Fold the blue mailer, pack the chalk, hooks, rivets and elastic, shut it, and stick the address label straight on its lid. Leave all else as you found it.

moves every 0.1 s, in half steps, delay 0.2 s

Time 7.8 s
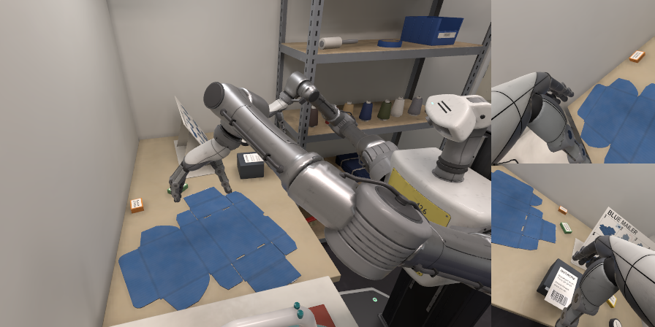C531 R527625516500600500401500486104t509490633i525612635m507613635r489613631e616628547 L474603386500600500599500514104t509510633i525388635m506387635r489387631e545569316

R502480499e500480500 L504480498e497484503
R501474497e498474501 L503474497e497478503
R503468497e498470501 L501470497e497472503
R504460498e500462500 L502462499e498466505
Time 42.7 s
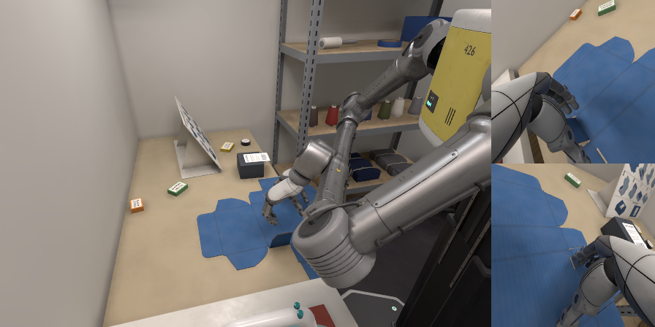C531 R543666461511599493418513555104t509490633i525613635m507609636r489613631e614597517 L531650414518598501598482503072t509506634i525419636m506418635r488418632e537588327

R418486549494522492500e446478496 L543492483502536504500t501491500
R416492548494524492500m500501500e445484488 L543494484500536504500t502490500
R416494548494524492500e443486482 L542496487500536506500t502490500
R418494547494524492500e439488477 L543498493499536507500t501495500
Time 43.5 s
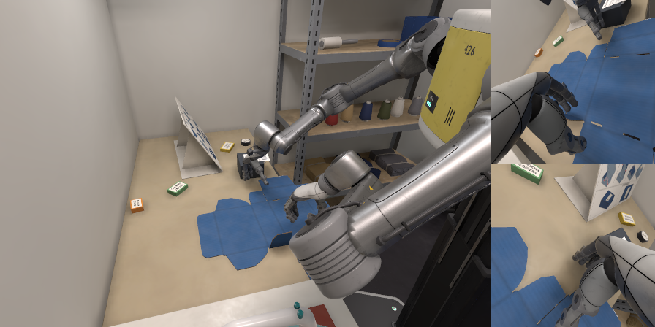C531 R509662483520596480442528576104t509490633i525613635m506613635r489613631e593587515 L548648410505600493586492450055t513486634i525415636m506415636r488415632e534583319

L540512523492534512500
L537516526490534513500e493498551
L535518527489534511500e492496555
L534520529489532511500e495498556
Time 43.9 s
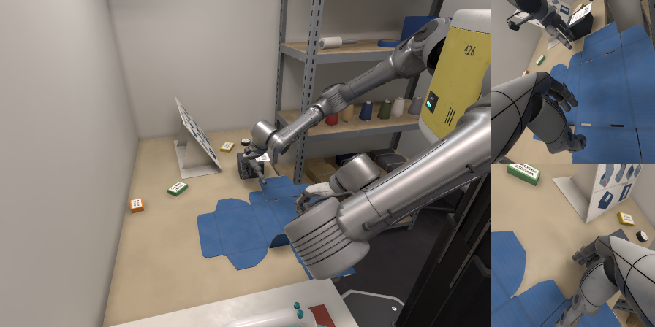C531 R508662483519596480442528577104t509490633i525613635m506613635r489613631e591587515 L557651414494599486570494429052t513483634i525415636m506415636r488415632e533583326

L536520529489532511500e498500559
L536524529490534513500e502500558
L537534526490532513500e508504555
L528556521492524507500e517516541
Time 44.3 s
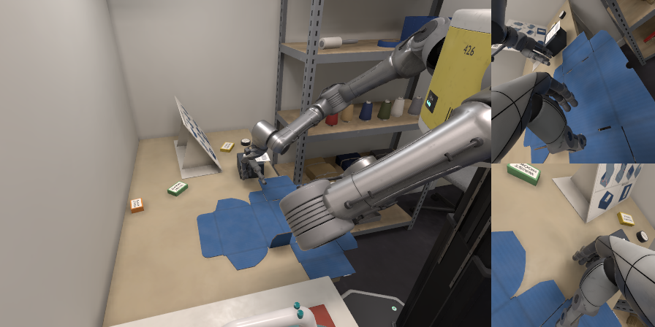C531 R508662483519596480442528577104t509490633i525613635m506613635r489613631e591587515 L563656420481596481551493414052t513483634i525415636m506415636r488415632e532583339

L518572512495514504500e522526521
L508550503499508503500e515518509
L504516498e502504499
hold
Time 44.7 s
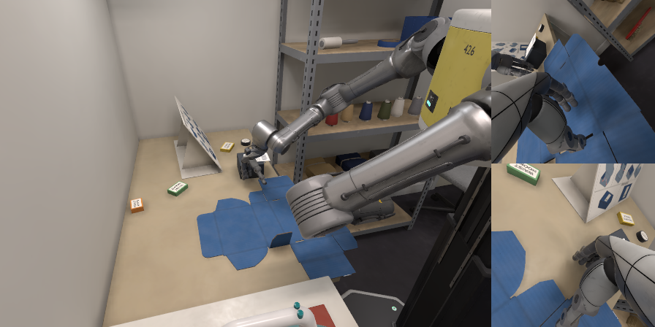C531 R508662483519596480442528577104t509490633i525613635m506613635r489613631e591587515 L568668425471594479537491407052t513483634i525415636m506415636r488415632e536587349

L501498497
hold
hold
R501498497
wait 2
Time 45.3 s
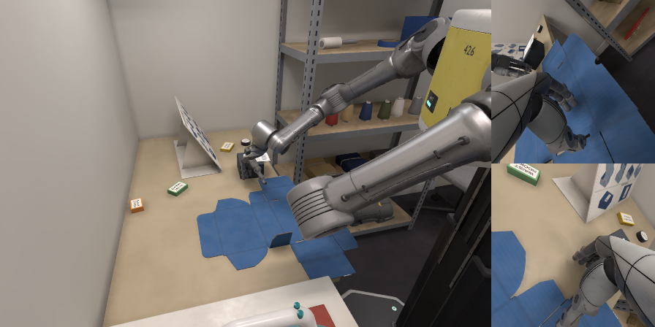C531 R508662483519596480442528577104t509490633i525613635m506613635r489613631e591587515 L568669425471594480536491407052t513483634i525415636m506415636r488415632e536588349

hold
Rt499490496i501501499m500486500r500489501
Rt498480491i502489503m500482501r500482503
Rt498480491i504482504m501486502r499482502
Ri505481503m501486500r498482500
Ri502481501m501485499r499482499
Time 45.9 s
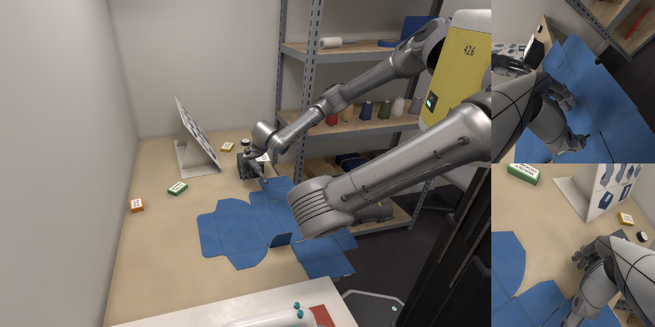C531 R508662483519596480442528577104t507475627i526606637m506598636r489599634e591587515 L568669425471594480536491407052t513483634i525415636m506415636r488415632e536588349

Rt499492495i499482500m500486499r500483498
Ri497482499m500487499r501484497
Ri497483498m499488499r501485497
Ri497483496m499488498r501487497
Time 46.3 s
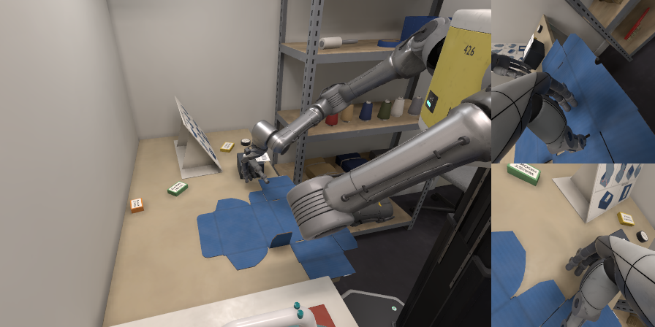C531 R508662483519596480442528577094t506471624i529580639m507580636r487576632e591587515 L568669425471594480536491407052t513483634i525415636m506415636r488415632e536588349

Ri497483495m499488498r500488497
Ri497485494m500488497r500488496
Ri498489494m500488496
R502500499i499493495m500490496 L501500497
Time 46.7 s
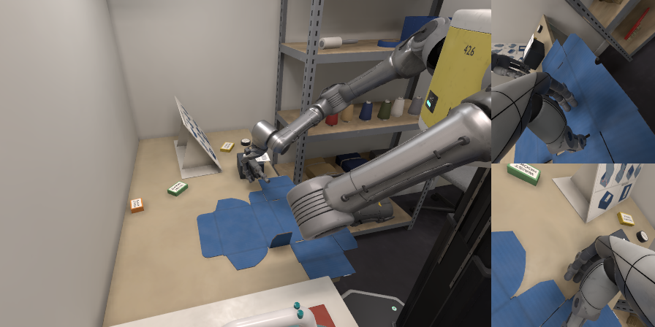C531 R508662483519596480442528577076t506468622i525557633m506564634r488558628e591587515 L568669425471594480536491407052t513483634i525415636m506415636r488415632e536588349

R499510507i499496497m499494498 L501506497
R497524514 L502512499
R497532514 L502512499
R499534509 L501508497
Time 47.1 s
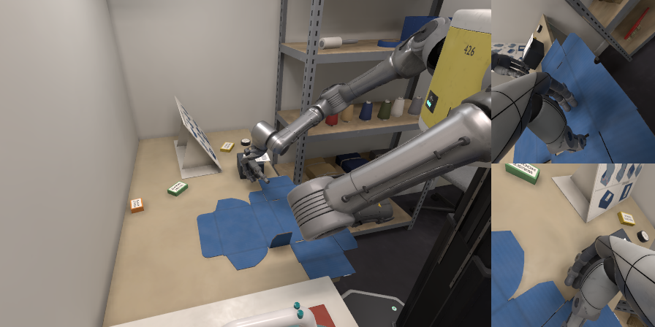C531 R508664484519596480442528577066t506468622i523548627m506552630r488552626e591587515 L568670425471594480536491407052t513483634i525415636m506415636r488415632e537588349

R502536504 L501508497
R500534500 L500510496
R502520499 L500510496i501499500
R502504495 L501508497
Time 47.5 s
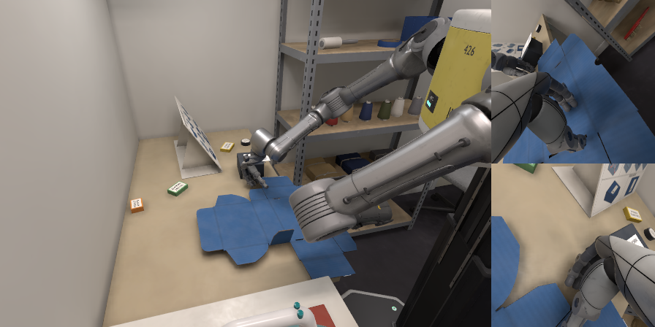C531 R507672487520596479442528577065t506468622i522547627m506552630r488552626e591590512 L568672425471594480536492407052t513483634i524416636m506415636r488415632e538589349

R505498481
R510498466
R513498458e495506487
R512496461 L498500496501500497500
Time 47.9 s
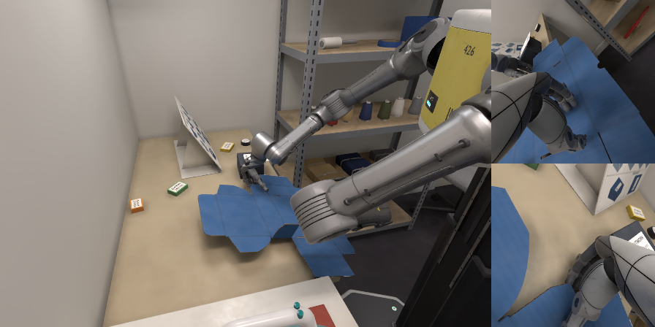C531 R508674484519596479442528577066t506468622i522547627m506552630r488552626e592592510 L568673425471594480536492407052t513483634i525415635m506415636r488415632e538590349

R506496474 L487498495503500486500i500499500
R504500490 L475494491505500474500e467466462
L467492488507500469500e464458454
L462494487509498470500e469462450
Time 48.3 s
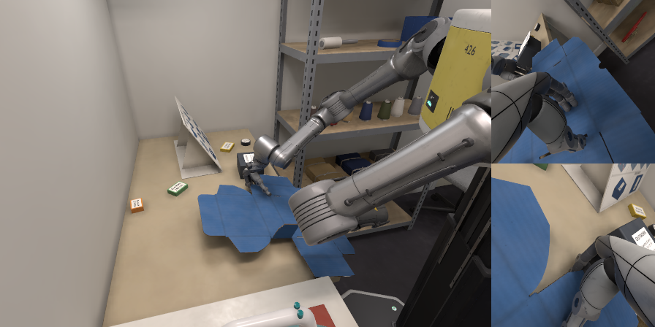C531 R510674478519596480442528577066t506468622i522547627m506552630r488552626e591593508 L567673424478596482535490407052t513483634i525415635m506415636r488415632e537589347

L460500486511498478500
Ri500499500 L456504488511498485500m500498500
L453508487513498488500m500497501
Ri500498499 L451512486513498490500
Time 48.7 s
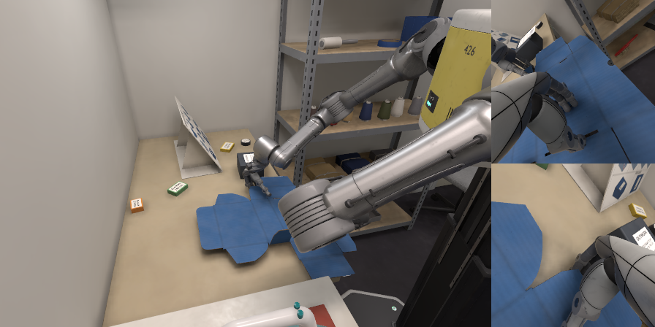C531 R510674478519596480442528577066t506468622i522547627m506552630r488552626e591593508 L560672423496599489533491406051t513483634i525416635m506417635r488415632e531581337

Ri500498498 L451512486513500488500i499497500m500498501
R501494497i500497498 L453512487511498489500
R504474488505498502500 L469512489506498493500m499496501e503498481
R507454475511498506500i499499499 Lm499495502e499498498
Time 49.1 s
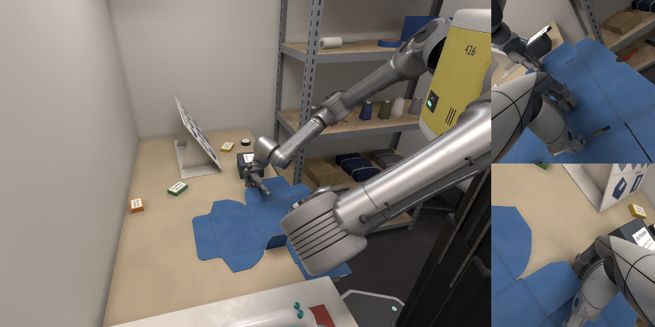C531 R510674478519596480442528577065t506468622i523546627m506552630r488552626e591593508 L550673422505600500532498405051t513483634i525415635m507417634r488415632e531580326

R511454463512498508500i499500500 Li500501500m499494502
R513464452509498507500i499500500
R515478442509500507500i499500501 Lm499494503
R516490439509500507500 Lt500501500m499493503
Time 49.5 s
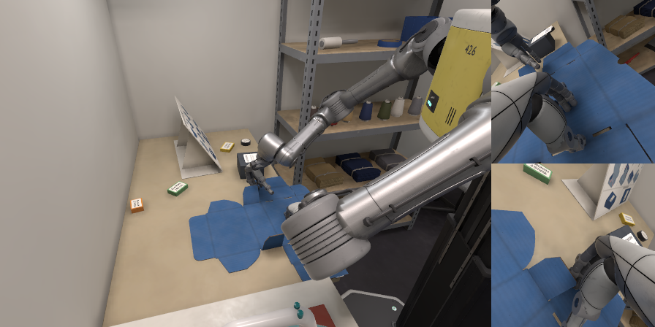C531 R511666472515598487440519578065t506468623i522547627m506552630r488552626e591593509 L548673421507600502533500405052t513483634i524414635m507417634r488415632e531579323

R515508442507498506500i500499500e492518469
R513522447502500504500i501498498e493518468 Lm499492503
R512534454i501498497e497520467
R512534465 Lt500501501m498492504
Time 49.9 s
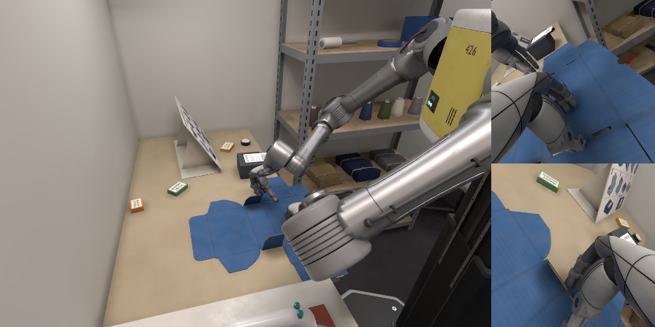C531 R514666460510599492439512578066t506468622i522547628m506552630r488552626e591597503 L548673421507600502532500405051t513483634i524414635m507417634r488415632e531579323

R506486482 Lm498491504
R500428500i500501501
R498402512i500502503e485470532 Lm498490503
R496406512e482468531 Lt500502500
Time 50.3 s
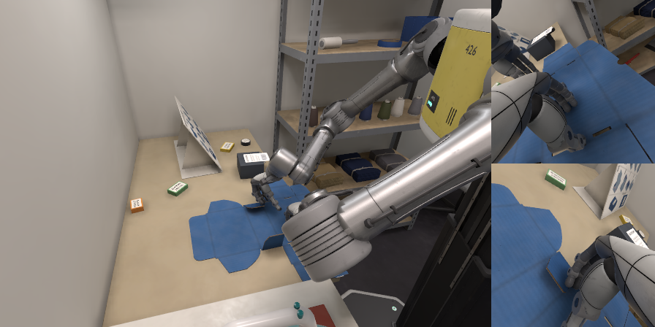C531 R516666454509599492439512578065t506468622i522546625m506552630r488552626e590600498 L548673421507600503532500405051t513483634i524414635m507417635r488415632e531579323

R497442510i500500501 Lm499489503
R500478504i500499499
hold
Lm499489503
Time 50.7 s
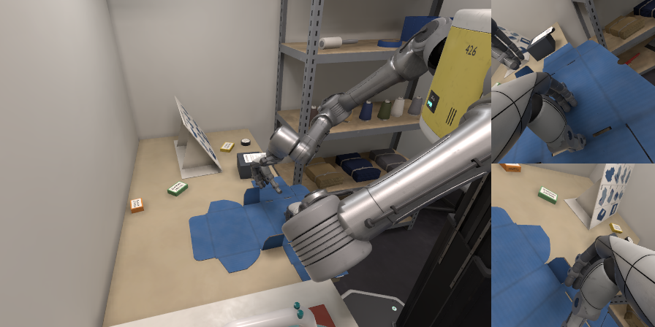C531 R515650456509599491439512578065t506468623i523547628m506552630r488552626e588595504 L548673421507600503532500405052t513483634i524414635m506416635r488415632e531579323

Lm499488503
R500500500 Lt500502499
R502500499t501506504i501508503m501507502r500507503
R527498502501492502500t505539512i503540509m501535506r500537506 L501512497m499488503
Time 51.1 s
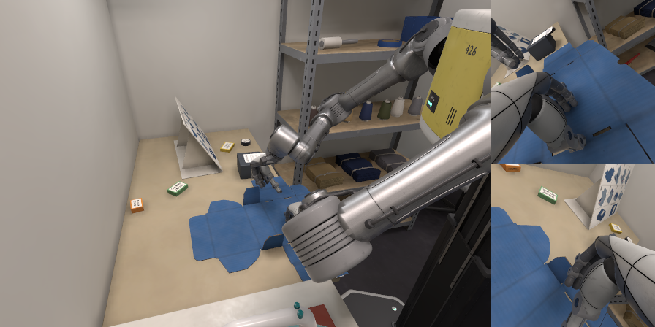C531 R515650456509599492439512578065t506468623i523546627m506552630r488552626e588594504 L548673421507600503533501405052t513483634i524414635m506416635r488415632e531579322

R561498507502480506500t505537511 L509512501t500499500m499487503
R583498513505476507500t504529504i500530503m500522502e560494551 L516510502
R590498513505476507500m500510500r500509499e561490553 L521510504
R589498511503474507500e562488550 L524510505m501489503
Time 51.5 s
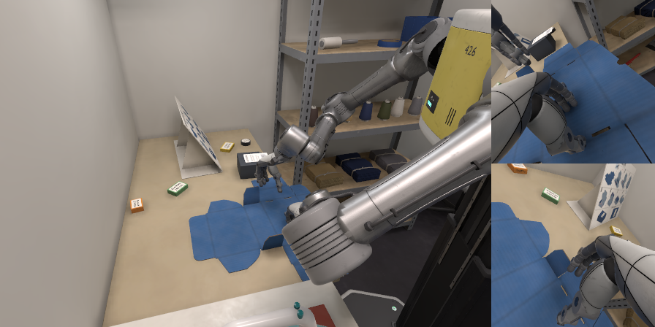C531 R524650457507600494432509572064t511503635i525583636m507584636r488586632e593595508 L549673421506600503533501406053t513484634i524414635m505415635r488415632e531580322

R589498511502474506500i500501500e565486549 L523512504
R589498511504474505500e564482545 L524512501m502496502
R588498509504476505500e562480541 L524512501m502498502
R561500507502484504500e544484529 L520512501m503501502
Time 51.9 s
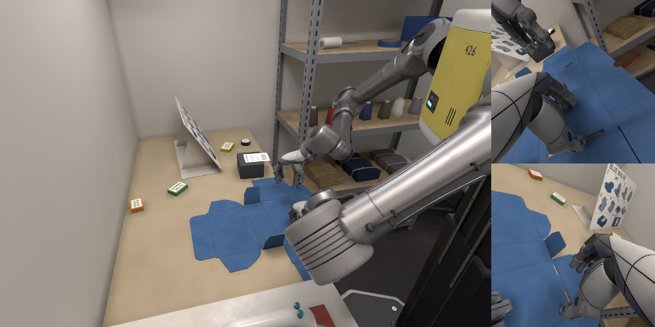C531 R543649459502600498419503558065t512510634i524591636m507591636r488591631e607592519 L552672422505600503534501406057t513484634i524414635m504407636r488415632e532582323

R527500502501492502500 Lm503503502
Lm503505501
R499500498 Lm503506501
Lm504507501
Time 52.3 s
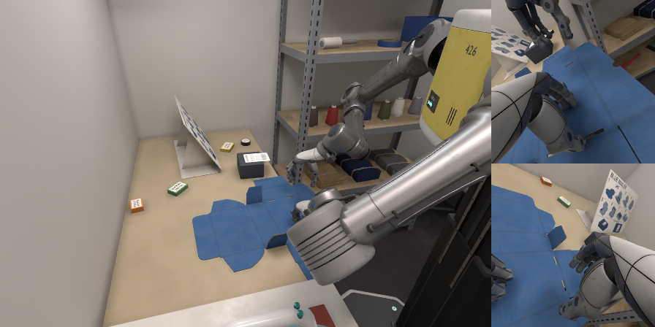C531 R553649461499600500413499549065t512510634i525591636m507591636r488592631e617589525 L554672423505600503534502406057t513484634i524414635m505407636r488415632e533583324

Lm503508501
R504502500499500503500 Lm503509500
R510512504496500512500 Lm501509500
R522522511494498522500 L507512495
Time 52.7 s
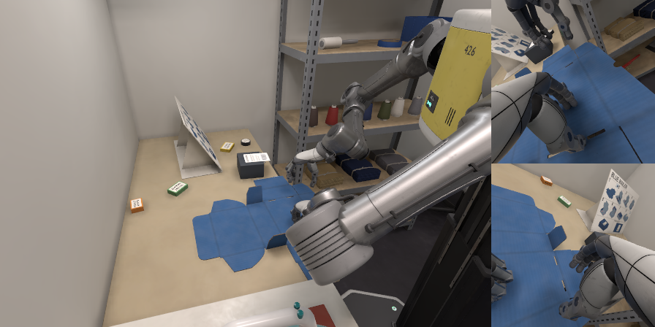C531 R553649461500600500413500549065t512510634i525591636m507591636r488592631e617589525 L554672423505600504533502406055t513484634i524414635m507410636r488415632e533583324

R541528516492498527500 Lm500507500
R560532519491500530500e587490516 Lm500507500
R568536518491500532500e588490514 L506512493m500507500
R567540516491500532500e582492505 Lm499506500
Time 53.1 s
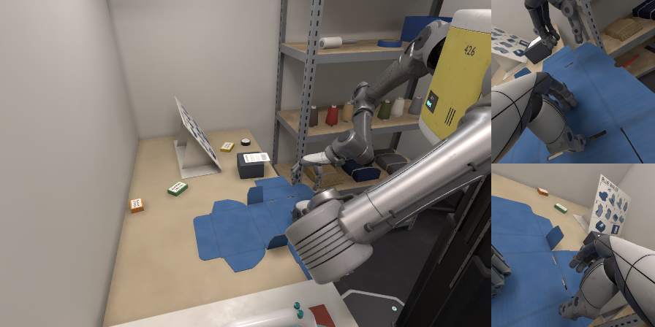C531 R558654463484599495414488549065t512510634i525591636m507591636r488592631e628589528 L555673424506600503533501406053t513484634i524414635m508414635r488415632e533583324

R560548514491500532500e570498497 Lm499504501
R550558512491500532500e552508490
R533576506490500528500e530526477
R509576501491498521500e507536469 Lm499503501
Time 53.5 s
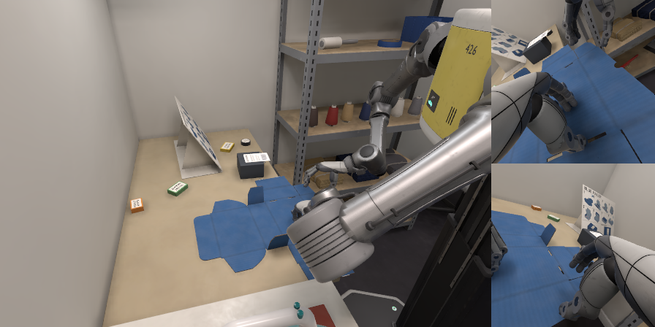C531 R571664467461591490419471550065t512510634i525591636m507591636r488592631e645588529 L555673424506600503533501406052t513484634i524414635m507416635r488415632e533583324

R480538493496498510500e486528477
R464496487499500503500e479512491
R472466490e487494505
R484448492501500497500t500502500e493484516 Lm500501502
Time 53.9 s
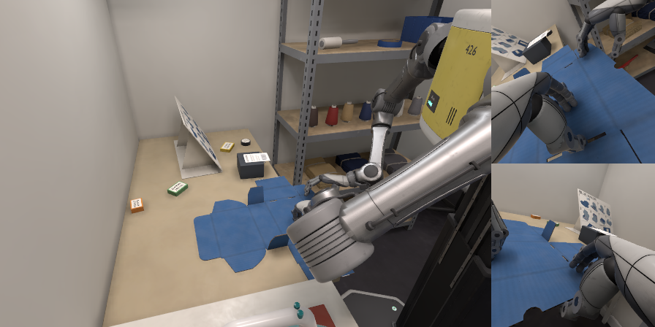C531 R570675467449585485423462551065t512509634i525591636m507591636r488592631e648594524 L555673424506600503533501406052t513484634i524414635m507416635r488415632e533583324

R479442491504502488500t501504501e488482518 Lm500499502
R469444489505502481500e476486514
R460450486506500478500t501506500 Lm500498502
R452458483508500477500t501507500 Lm501497502
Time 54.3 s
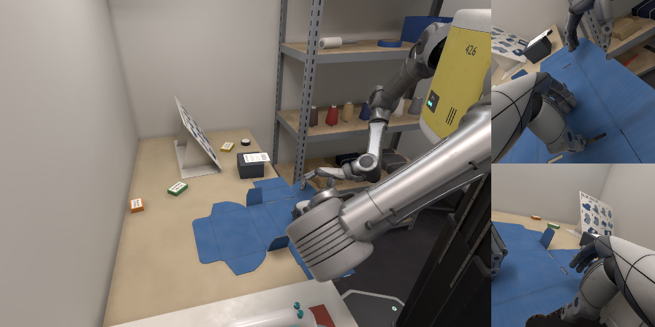C531 R565665465454588487421466551068t511506634i525591636m507591636r488592631e646591526 L555673423506600503533501406051t513484634i524414635m506418635r488415632e533583324

R447468481507500475500t501507500 Lm501496503
R444478480507500475500t501507500e431508489 Lt500500501m501496503
R442490480506500478500t501508500e424510484 Lm501495503
R442502480506500478500e424514479
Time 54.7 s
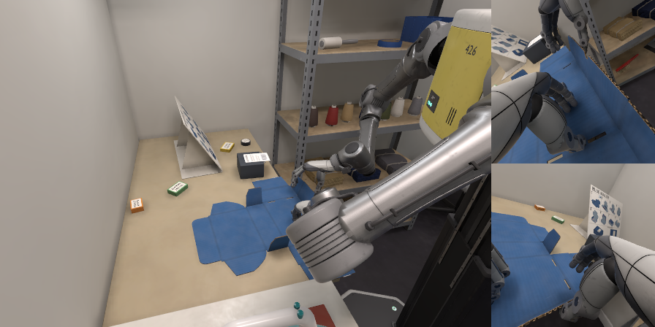C531 R555659462470595491416478549067t512508634i525591636m507591636r488592631e636591526 L555673423506600503533501406051t513483634i524414635m506418635r488415632e533583324

R445512482507500480500t501509500e430516472 Lm501494503
R464510487e457510481
R521490504499502507500e523494510 Lt500501499m501494502
R566466523495502515500t501509499e564476534 Lm502493502
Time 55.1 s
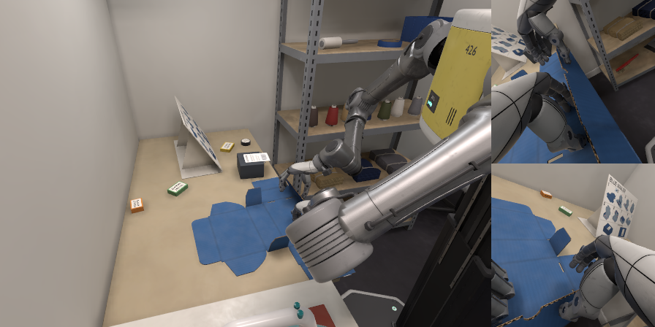C531 R544661459484599495413488548066t512509634i525591636m507591636r488592631e621594522 L555673423506600503533501406051t513483635i524414635m506417635r488415632e533582324

R556450537501502497500
R518446538507504475500t501503500 Lm501493503
R470450523506516472500t500499500 Lm501493503
R437462509504524479500t499495501e421504481
